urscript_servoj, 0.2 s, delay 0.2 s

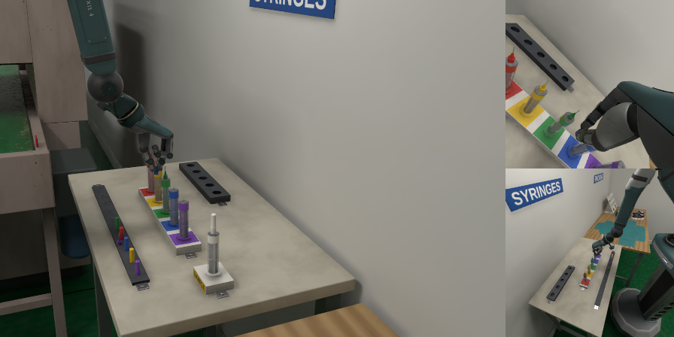R joints 14 37 133 -27 0, 494 -94 160, 0 0 -100, 97 -25 0, 0, tips 15 39 124, 17 55 126, 7 43 69. Torso joints 799. Base. Camera -145 -1120 597, 64 69 -34, 74 -67 3
servoj([0.2487, 0.6434, 2.3278, -0.4751, 0.0072])
rq_move(255)
set_thumb([0.015, 0.039, 0.124])
set_index([0.017, 0.055, 0.126])
set_middle([0.007, 0.043, 0.069])
set_torso([0.799])
set_base([0.000, 0.000, 0.0000])

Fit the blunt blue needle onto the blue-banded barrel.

servoj([0.3658, 0.6881, 2.2406, -0.4298, -0.0025])
set_thumb([0.016, 0.043, 0.123])
set_index([0.017, 0.051, 0.125])
set_base([0.000, 0.000, -0.0003])
